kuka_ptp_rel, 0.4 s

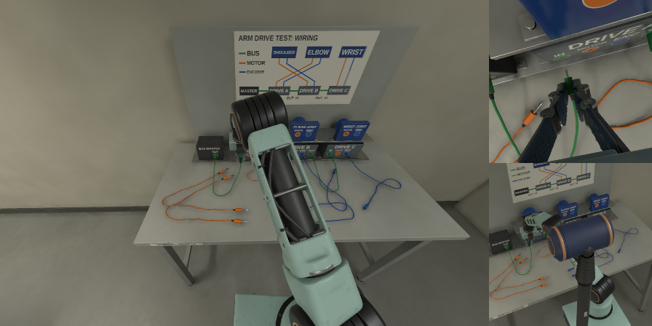R joints -26 50 -14 76 10 38 8, 689 189 65, 31 1 -95, 6 -100 1, 12. Torso joints 320. Base. Camera 4 139 663, 74 3 -67, 4 -100 0

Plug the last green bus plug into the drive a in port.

PTP_REL {A1 0.36, A2 1.14, A3 0.19, A4 -1.33, A5 0.04, A6 0.24, A7 -0.22}
GRIP(0.0)
